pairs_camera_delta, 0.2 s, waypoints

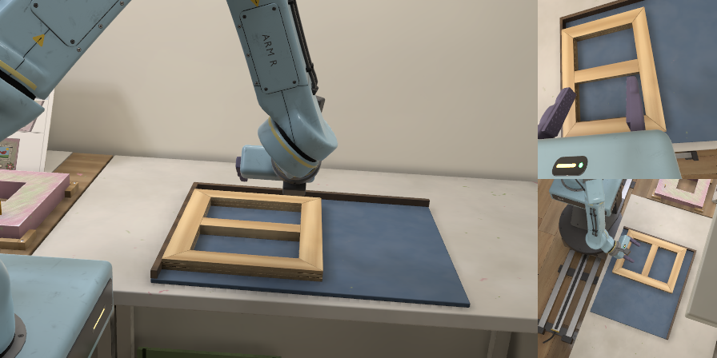R 40 -1 1039, 2 27 96, 100 7 -4, 72. Camera 483, 5 -94 -33

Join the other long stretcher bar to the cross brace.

done
